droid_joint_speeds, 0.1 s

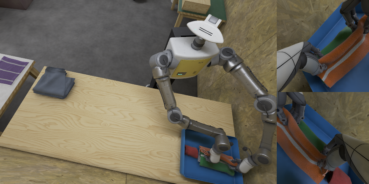R joints 62 0 -56 61 26 -83 76, 716 117 84, -17 8 -98, 96 -19 -19, 4, tips 16 36 135, 25 55 136, 8 56 137, -12 52 132. L joints 86 39 -141 45 5 37 115, 792 278 84, -18 8 -98, -76 62 19, 2, tips 18 -49 133, 24 -72 133, 6 -62 140, -11 -60 131. Torso joints 772. Base. Camera 609 -498 1150, -41 13 -90, 14 99 8

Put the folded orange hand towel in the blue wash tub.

[0.04, -0.03, -0.01, -0.21, 0.03, 0.15, -0.06, 1.00, 0.000, 0.000, 0.000, 0.000, 0.000, 0.000, 0.000, 0.000, 0.000, 0.000, 0.000, 0.000, -0.16, -0.14, 0.08, -0.37, -0.04, 0.17, 0.04, 1.00, 0.000, 0.000, 0.000, 0.000, 0.000, 0.000, 0.000, 0.000, 0.000, 0.000, 0.000, 0.000, 0.001, 0.000, 0.000, 0.00]
